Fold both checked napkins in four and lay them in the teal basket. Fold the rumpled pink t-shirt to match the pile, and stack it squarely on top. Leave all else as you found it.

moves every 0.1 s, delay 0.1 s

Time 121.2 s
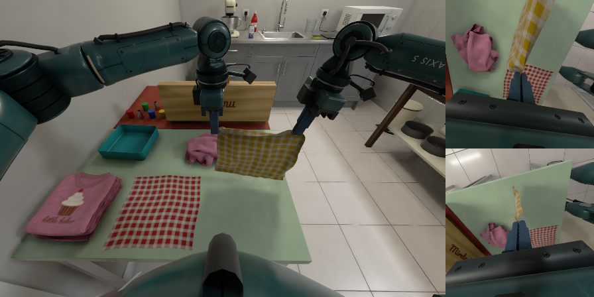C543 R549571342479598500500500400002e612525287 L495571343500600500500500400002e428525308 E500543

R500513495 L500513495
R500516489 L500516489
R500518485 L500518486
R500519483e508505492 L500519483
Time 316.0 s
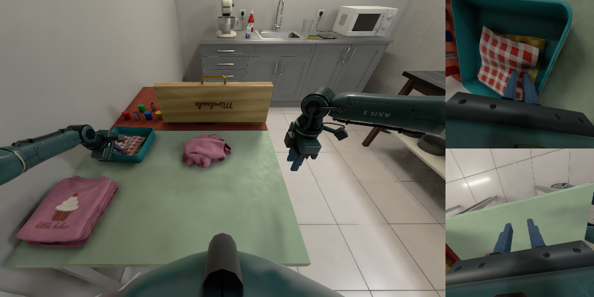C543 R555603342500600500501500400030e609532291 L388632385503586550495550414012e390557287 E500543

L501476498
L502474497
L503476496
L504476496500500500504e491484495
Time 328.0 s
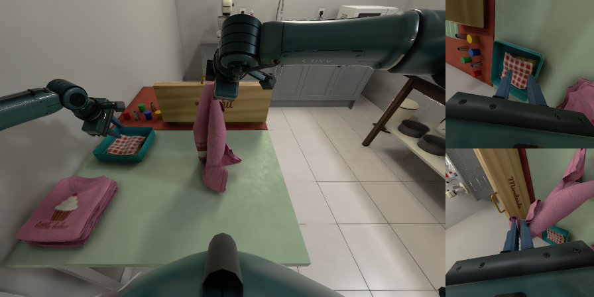C543 R496548364483562576493576436006e579511303 L406595375503588547495547412030e380538278 E500543

R500464491505499503500
R500464490505499503500
R500464490505499503500
R500464490505500503500
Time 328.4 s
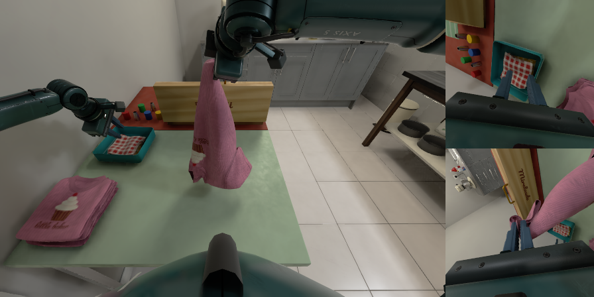C543 R496533360479556580491580441006e582506300 L406595375503588547495547412030e380538278 E500543

R500464490505500503500
R500471492
R500486496502499501500
R500497499
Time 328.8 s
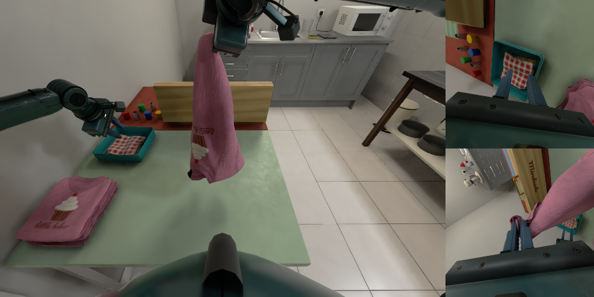C543 R496518356477551583488583446006e583501297 L406595375503588547495547412030e380538278 E500543

R500501500500500500500
hold
R500500500
hold
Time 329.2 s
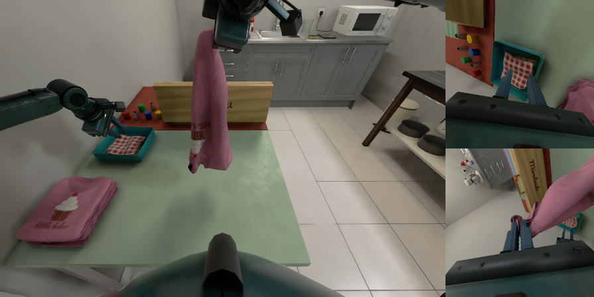C543 R496518355477550583488584446006e584501296 L406595375503588547495547412030e380538278 E500543

hold
hold
hold
hold
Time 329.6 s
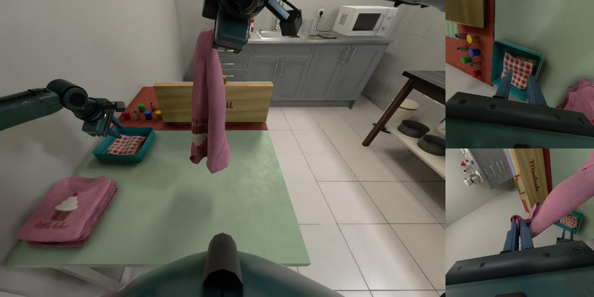C543 R496518356477550583488584446006e584501296 L406595375503588547495547412030e380538278 E500543

hold
hold
hold
hold
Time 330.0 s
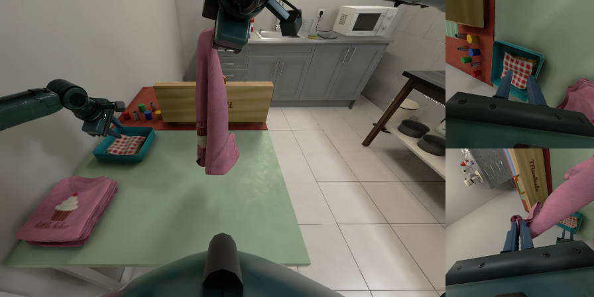C543 R496518356477550583488584446006e584501296 L406595375503588547495547412030e380538278 E500543

hold
hold
hold
hold
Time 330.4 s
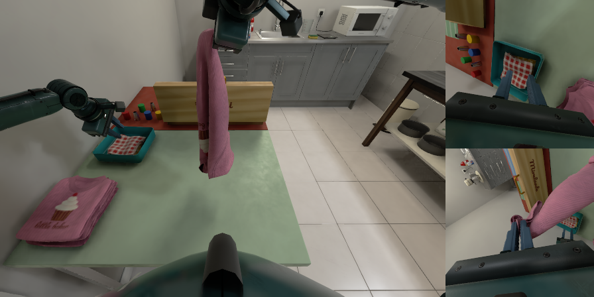C543 R496518356477550583488584446006e584501296 L406595375503588547495547412030e380538278 E500543

hold
hold
hold
hold
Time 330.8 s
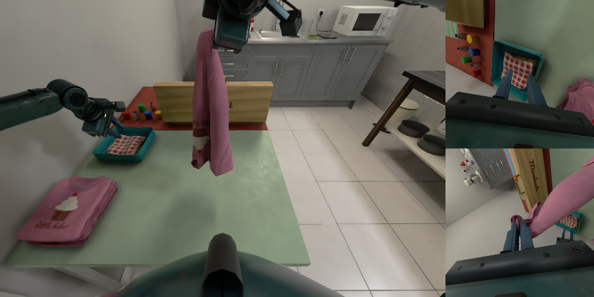C543 R496518356477550583488584446006e584501296 L406595375503588547495547412030e380538278 E500543

hold
hold
hold
hold
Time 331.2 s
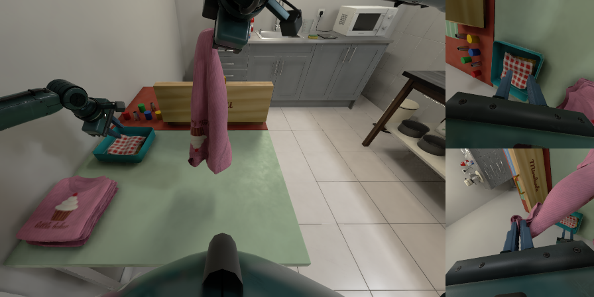C543 R496518356477550583488584446006e584501296 L406595375503588547495547412030e380538278 E500543

hold
hold
hold
hold
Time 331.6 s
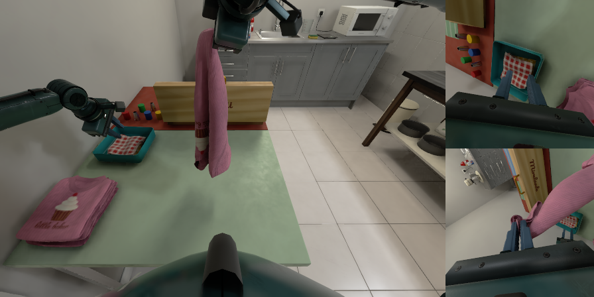C543 R496518356477550583488584446006e584501296 L406595375503588547495547412030e380538278 E500543

hold
hold
hold
hold
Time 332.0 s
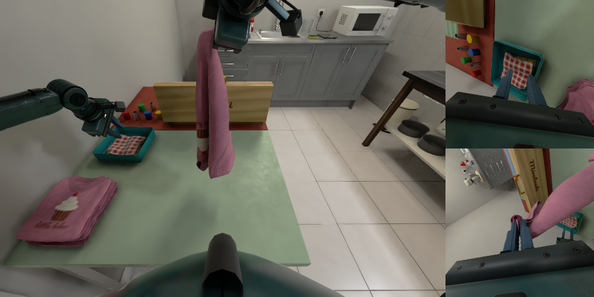C543 R496518356477550583488584446006e584501296 L406595375503588547495547412030e380538278 E500543

hold
hold
hold
hold
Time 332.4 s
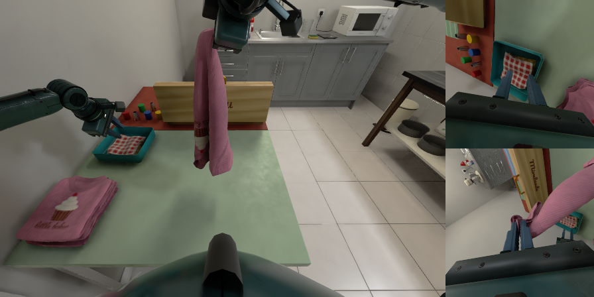C543 R496518356477550583488584446006e584501296 L406595375503588547495547412030e380538278 E500543

hold
hold
hold
hold
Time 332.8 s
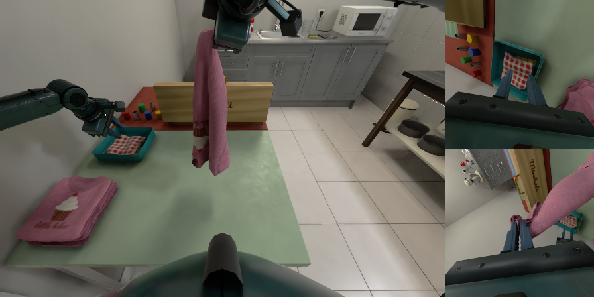C543 R496518356477550583488584446006e584501296 L406595375503588547495547412030e380538278 E500543

hold
hold
hold
hold
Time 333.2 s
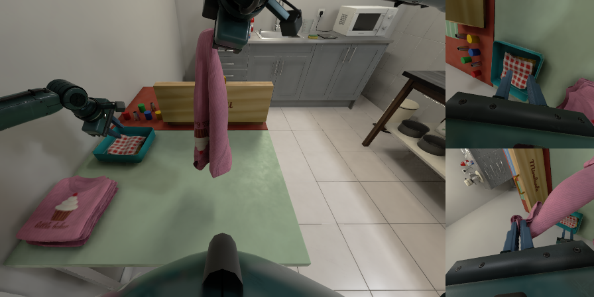C543 R496518356477550583488584446006e584501296 L406595375503588547495547412030e380538278 E500543

hold
hold
hold
hold
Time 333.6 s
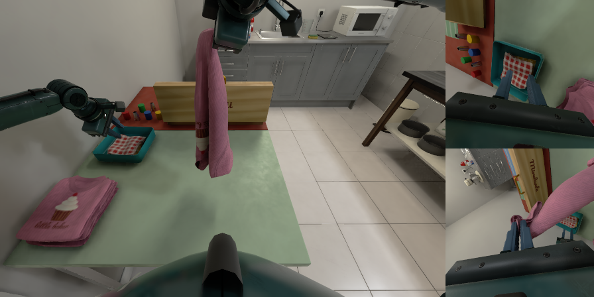C543 R496518356477550583488584446006e584501296 L406595375503588547495547412030e380538278 E500543

hold
hold
hold
hold
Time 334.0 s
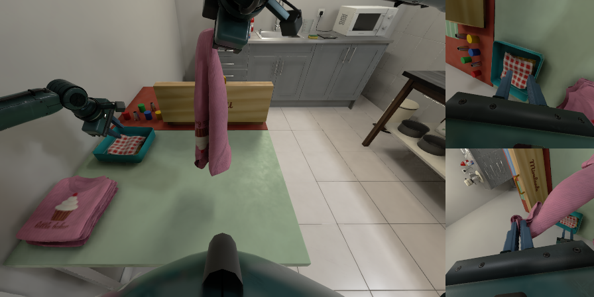C543 R496518356477550583488584446006e584501296 L406595375503588547495547412030e380538278 E500543

hold
hold
hold
hold
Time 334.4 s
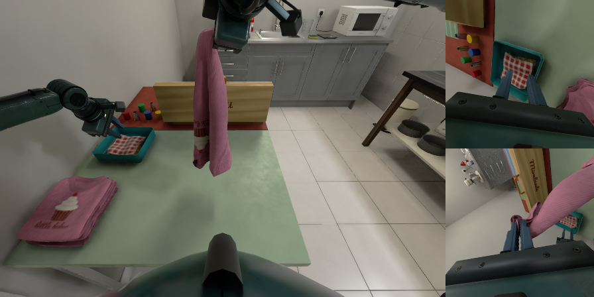C543 R496518356477550583488584446006e584501296 L406595375503588547495547412030e380538278 E500543

hold
hold
hold
hold
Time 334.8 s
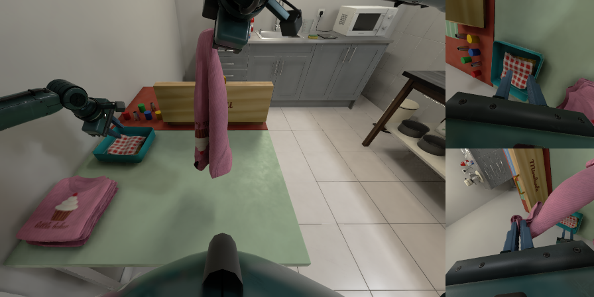C543 R496518356477550583488584446006e584501296 L406595375503588547495547412030e380538278 E500543

hold
hold
hold
hold
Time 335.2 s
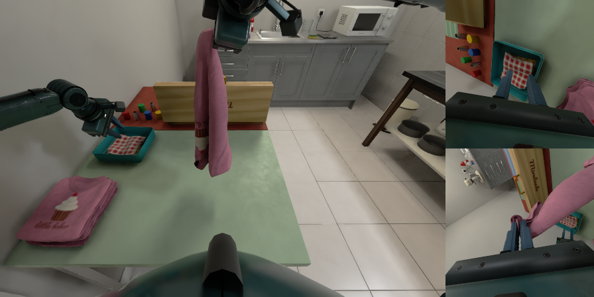C543 R496518356477550583488584446006e584501296 L406595375503588547495547412030e380538278 E500543

hold
hold
hold
hold
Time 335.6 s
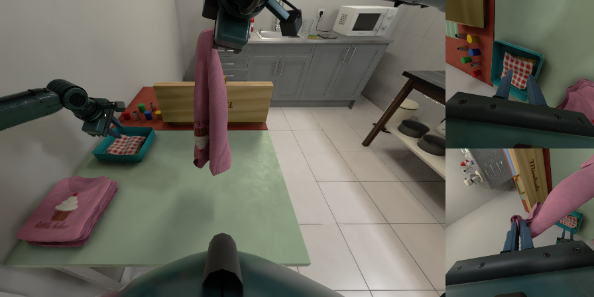C543 R496518356477550583488584446006e584501296 L406595375503588547495547412030e380538278 E500543

hold
hold
hold
hold
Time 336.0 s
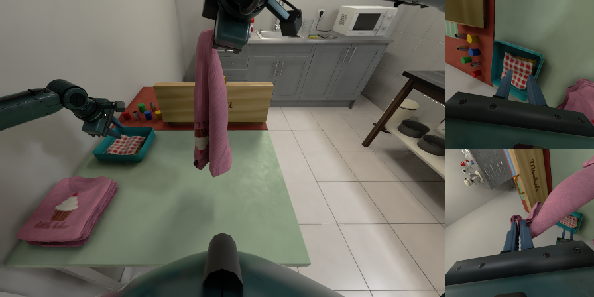C543 R496518356477550583488584446006e584501296 L406595375503588547495547412030e380538278 E500543

hold
hold
hold
R496500497497504504500
R493500494494508508500
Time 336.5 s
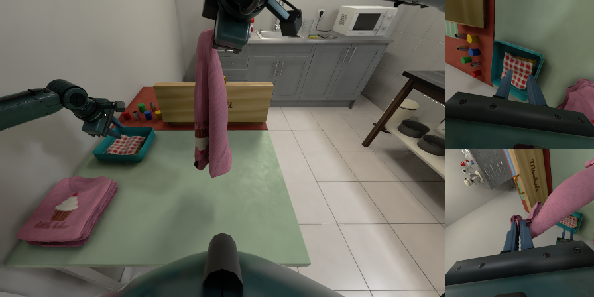C543 R496518356477550583488584446006e584501296 L406595375503588547495547412030e380538278 E500543

R491500493492510510500e486494501
R491500493492510510500
R492500493492509510500
R492500493492509510500
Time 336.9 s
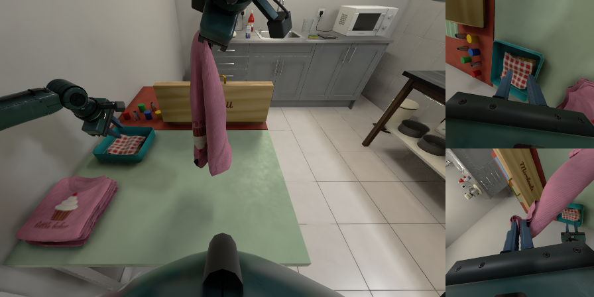C543 R493518353481556580471575441006e578499297 L406595375503588547495547412030e380538278 E500543

R493501494492510510500
R492502494492510510500
R492502494492509510500
R493502494491509510500
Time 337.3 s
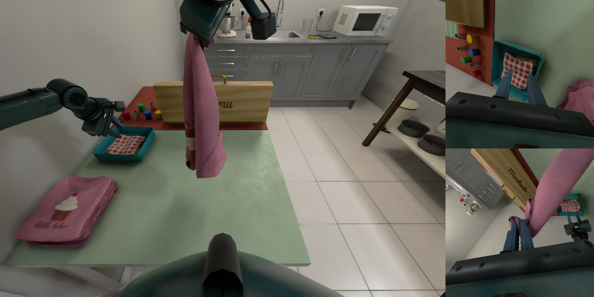C543 R490518350483563576452562438006e574498298 L406595375503588547495547412030e380538278 E500543

R494502494491510511500
R493502495492510510500
R493503495492509510500
R494503495492509510500
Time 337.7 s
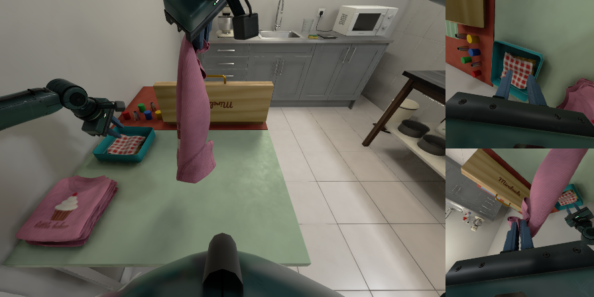C543 R487519348484569570435546439006e570498299 L406595375503588547495547412030e380538278 E500543

R495503496492510510500
R495502496492510510500
R494503496492509510500
R494503496492509510500
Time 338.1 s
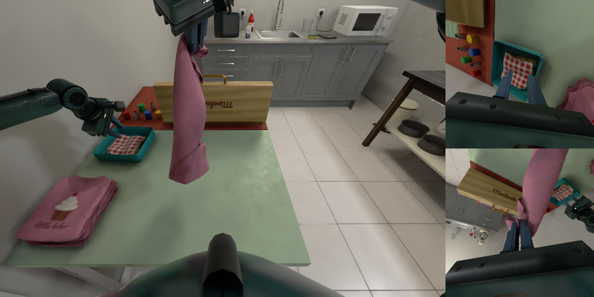C543 R484520346482575564422529445006e567499300 L406595375503588547495547412030e380538278 E500543

R495504497491510510500
R496504497491510510500
R496504498492509510500
R496504498492509510500
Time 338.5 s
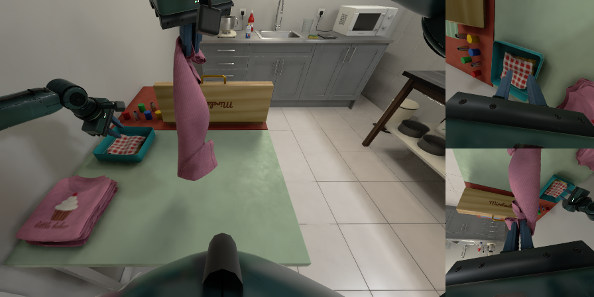C543 R482522344480580557412510454006e565501301 L406595375503588547495547412030e380538278 E500543

R496504498492510510500
R496505498492510510500
R496505498492509510500
R497505499492509510500
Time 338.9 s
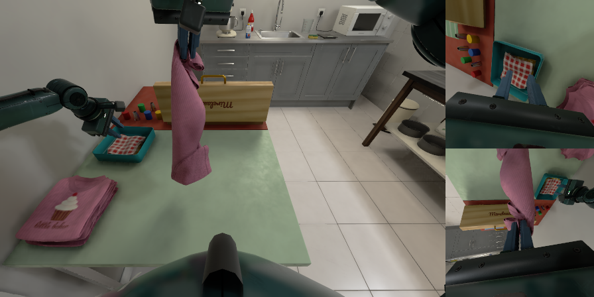C543 R480524343476583550406492467006e565503303 L406595375503588547495547412030e380538278 E500543

R497505500491510510500
R497505500492510510500
R497506500494507506500
R498509500497504503500
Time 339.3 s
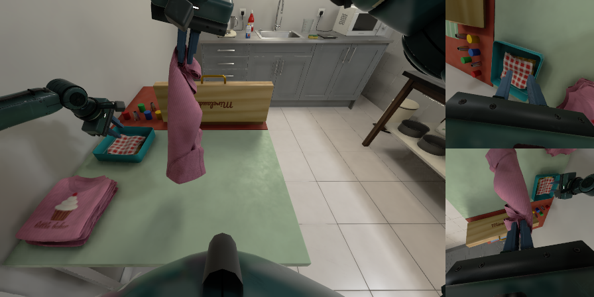C543 R479526343470585544405475482006e565506304 L406595375503588547495547412030e380538278 E500543

R497512500498504501500
R498514500498504501500
R498515500497503501500
R499515500497503501500
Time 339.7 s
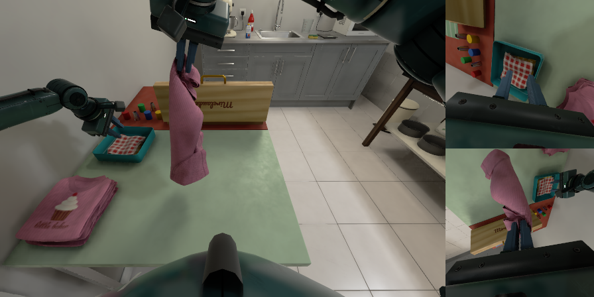C543 R478531343470586542405472489006e565508305 L406595375503588547495547412030e380538278 E500543

R499510500
hold
hold
hold
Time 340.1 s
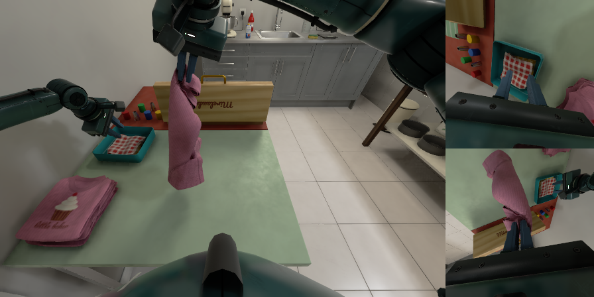C543 R478535343471587541405471492006e565510306 L406595375503588547495547412030e380538278 E500543

hold
hold
hold
hold
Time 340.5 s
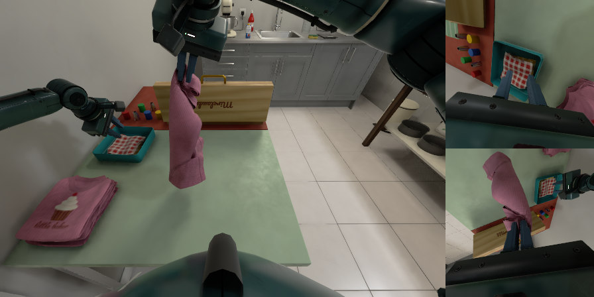C543 R478535343471587541405471492006e565510306 L406595375503588547495547412030e380538278 E500543

hold
hold
hold
hold
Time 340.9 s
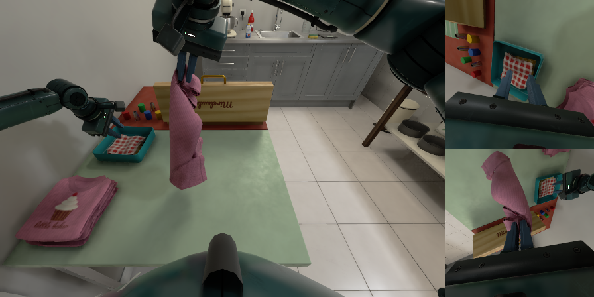C543 R478535343471587541405471492006e565510306 L406595375503588547495547412030e380538278 E500543

hold
hold
hold
hold
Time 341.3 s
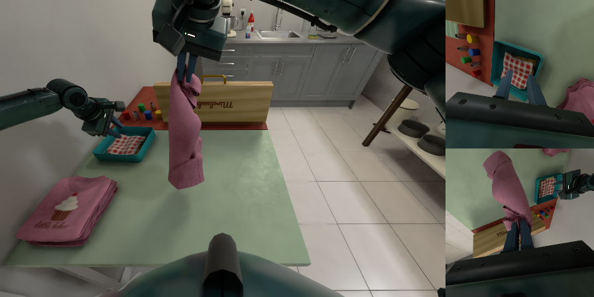C543 R478535343471587541405471492006e565510306 L406595375503588547495547412030e380538278 E500543

hold
hold
hold
hold
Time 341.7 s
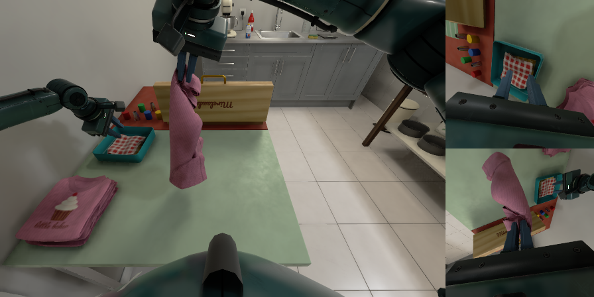C543 R478535343471587541405471492006e565510306 L406595375503588547495547412030e380538278 E500543

hold
hold
hold
hold
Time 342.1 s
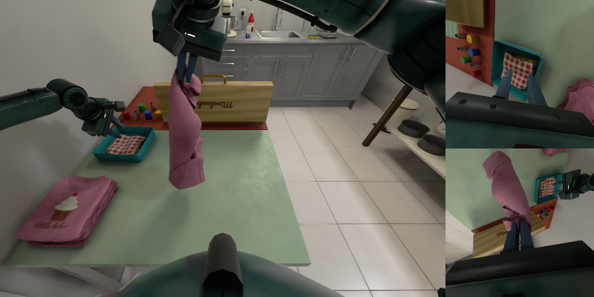C543 R478535343471587541405471492006e565510306 L406595375503588547495547412030e380538278 E500543

hold
hold
hold
hold
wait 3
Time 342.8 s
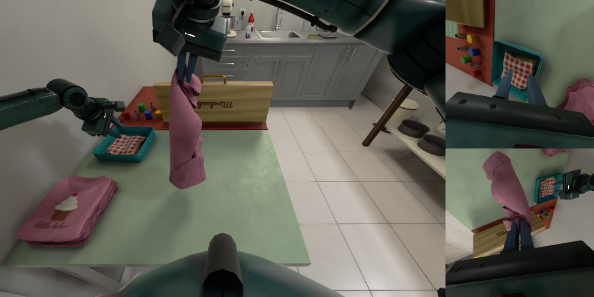C543 R478535343471587541405471492006e565510306 L406595375503588547495547412030e380538278 E500543

hold
hold
R501507500499500500500 L505499497499496497500
R503514500 L510497494499491495500
R505519500498500500500 L512496492498489494500
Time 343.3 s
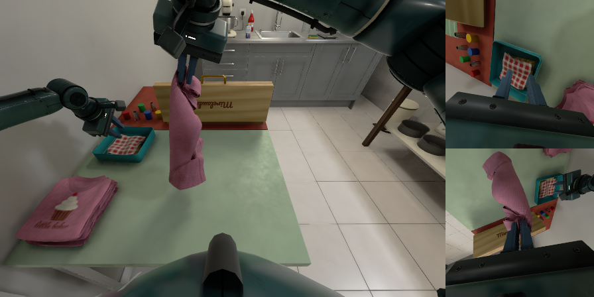C543 R478537343471587540404471492006e565511306 L408595374503589546500546411030e380538278 E500543

R506519500498500500500 L512497492498489494500
R507520500498500500500 L512498492498489494500
R508521500498500500500 L512498492498489494500
R511523500497500500500 L512498492498489494500
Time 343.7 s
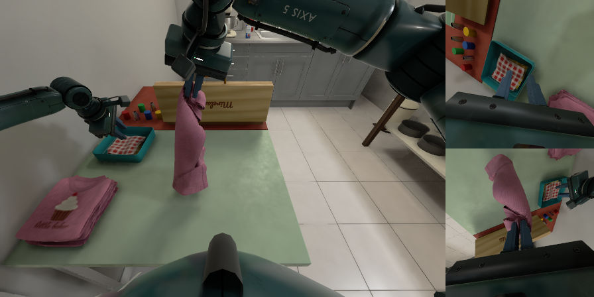C543 R481545343471588538404471493006e569515307 L413594370503590544518543412030e380537278 E500543

R514525499497500500500 L512498492498490494500
R518527499497500499500 L511499492498490494500
R521527499497500499500 L512499491498489494500
R524529498497500499500 L512499491498489494500
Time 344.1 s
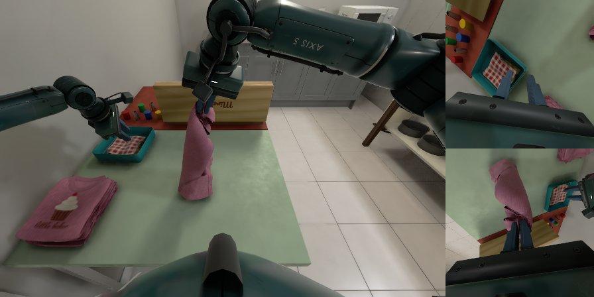C543 R487556343472590534404472494006e575521307 L418593367505590542535538415030e379537277 E500543

R526530498497500499500e524513495 L512499492498490494500
R527530498497500499500 L512500492498490494500
R528529498496500499500 L511500491498489494500
R527528499 L512500491497488495500
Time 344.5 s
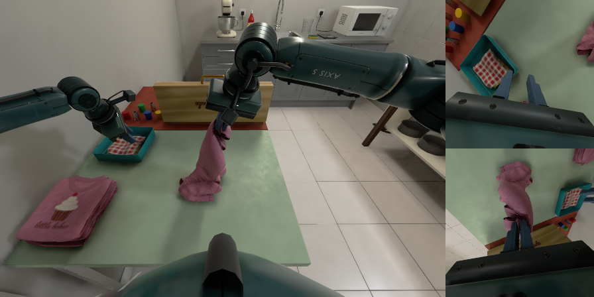C543 R498569342473592530404473495006e585527305 L423593363506591541551532420030e379537277 E500543

R526528499497500499500 L512500491496488495503
R525528499497499500500 L513500491496488495500e503497504
R524526499497499501500 L512500492496487496500e503495504
R523526499497500501500 L512501492496487496500
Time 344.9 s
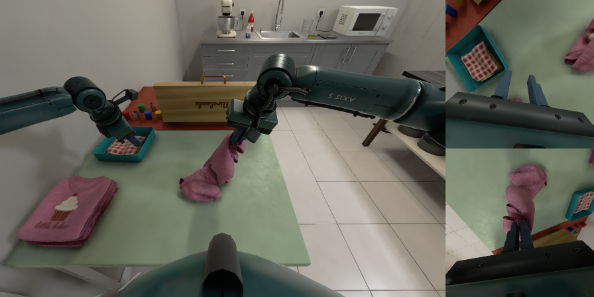C543 R509581342473593525404473495006e594534302 L428593359506593537567524430033e380537278 E500543

R523526499497500500500 L512502491496487495503
R523525499498500500500 L511502491496487495500
R523524499498500501500 L512501491496488496500
R523525499497500501500 L513502491496488496500
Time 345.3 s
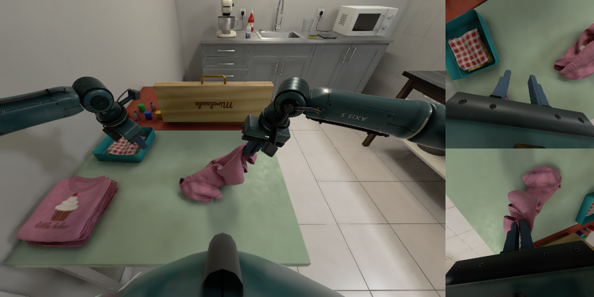C543 R519592342472593522404472496006e602540297 L433594356505594532581515443036e381536280 E500543

R523525500497500501500 L512502491496487495503
R523524500498500501500 L511503490496487495500
R523524499498499501500 L512502490496487495500
R523524499497499501500 L512502491496487496500
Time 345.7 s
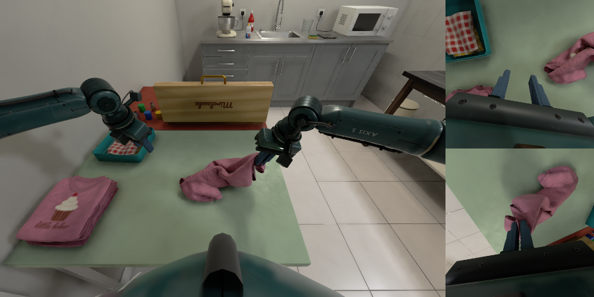C543 R529602342470594518405470496006e609545291 L438595352506596528591506459039e382537281 E500543

R523523499497500501500 L512503491496488496503
R523523499498500501500 L512504491496488495500
R522523499498500501500 L512504490496487495500
R522522500497500501500 L512504490496487496500e502499504
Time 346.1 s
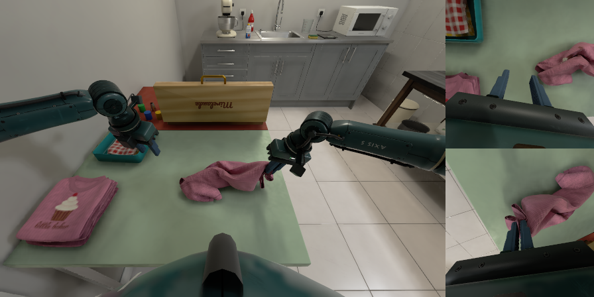C543 R538612341469594514405469496006e613549286 L443596348507597524597498476042e384538283 E500543

R521520500 L512504490495487496503e503499503
R514513500499500500500 L512504491496487495500e503500503
R505505499 L511504491496488496500
L506502494497493497500
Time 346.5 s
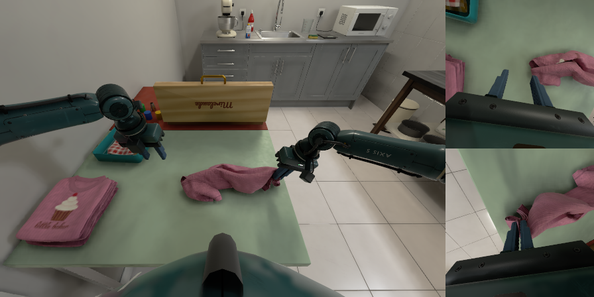C543 R545619341468594512405468497006e616552282 L448597344509598519600491496045e385538284 E500543

hold
L500500500
hold
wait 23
R499502500500500500510 L502507497500498494500
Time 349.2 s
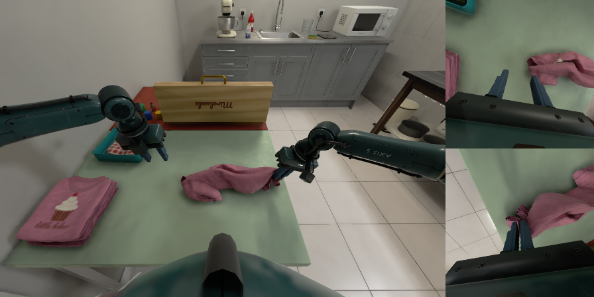C543 R545619341468594512405468497006e616552282 L449598343510598518599489500045e385538285 E500543

R497503500500500500515 L505514493500496488500
R496503500 L506518491500495485500
R497502500500500500514 L506517492500495485500
L506517493499495485500
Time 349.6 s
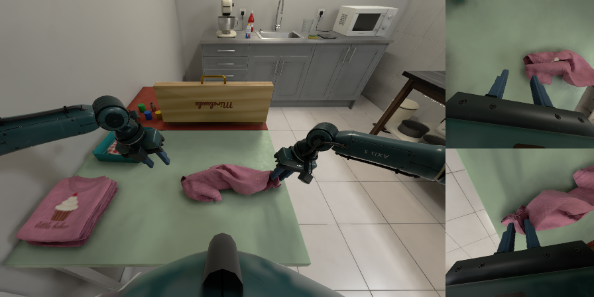C543 R544620341468594512405468497021e616552283 L451603340523596518597476505045e382542280 E500543

R500501500500499500504 L506516494499495484500
R500500500502495500500 L506516495500495484500
R500499500504491499503 L506516495500495485500
R501497499506489499500e503495498 L507515496500496485500
